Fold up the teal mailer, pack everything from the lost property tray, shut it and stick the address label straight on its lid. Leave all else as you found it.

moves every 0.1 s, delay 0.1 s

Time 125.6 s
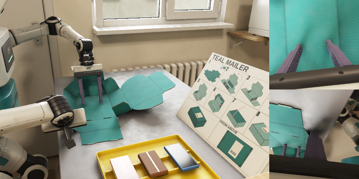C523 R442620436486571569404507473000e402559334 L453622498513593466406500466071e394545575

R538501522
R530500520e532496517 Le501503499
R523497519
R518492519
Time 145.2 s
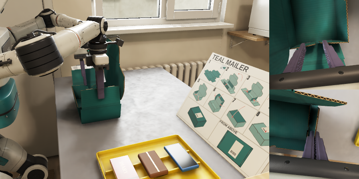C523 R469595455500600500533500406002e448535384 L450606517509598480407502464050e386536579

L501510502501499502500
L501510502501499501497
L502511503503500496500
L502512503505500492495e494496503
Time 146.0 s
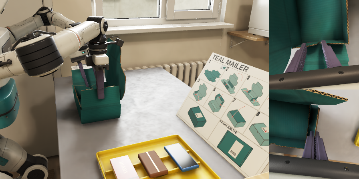C523 R469595455500600500533500406002e448535383 L451607518526596487409520464044e382533581

hold
hold
R501499500500500500500
hold
hold
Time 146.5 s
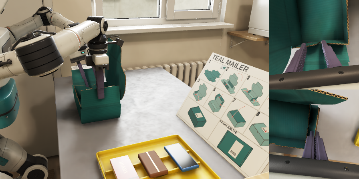C523 R469595455500600500534500406002e448535383 L451607518527595487409520464044e382533581

hold
R501502501500500500518
hold
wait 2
L499510502
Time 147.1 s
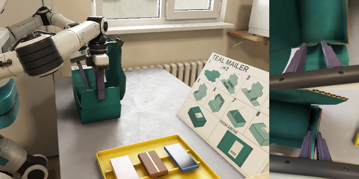C523 R470595455500600500534500406020e448535383 L451607518527595486409520464044e382533581

hold
R501499499500500499510
R507490492504501494500
R515480484509501488510
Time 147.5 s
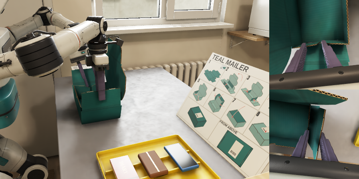C523 R470595454502600501534500406030e448535383 L451607518527595486409520464044e382533581

R520476477512501485500
R523477474514501484508
R526486470516502484500
R528499467518503483500
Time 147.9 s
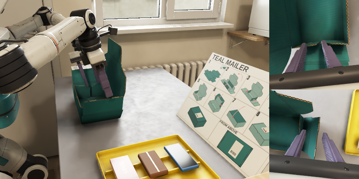C523 R479584444525595520533511406048e439537364 L451607518527595486409520464044e382533581

R527513471519504483500
R524523480520506484500
R517530495519507484500
R509531512518507485500
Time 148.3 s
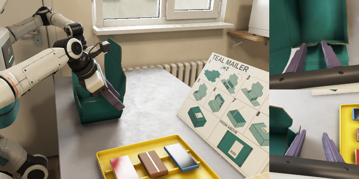C523 R490591433550575543531530410048e420552343 L451607518527595486409520464044e382533581

R498520531514506488500
R489507545510504491500
R485497550506502495500e534494523
R481499551e541491529
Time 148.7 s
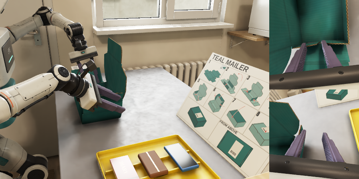C523 R489596447566556551530542414048e417556341 L451607518527595487409521464044e382533581

R486504546500500500500
R488510537
R491519525499500500500
R494524517497499499500
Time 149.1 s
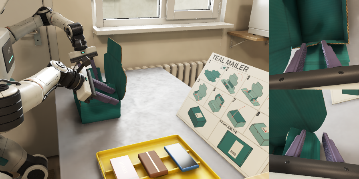C523 R482599465566556550530542414047e434554355 L451607518527596487409520464044e382533581

R497524510491499498497
R499522505486499496495
R500521502483500495500
R500524499481500495497e519496534
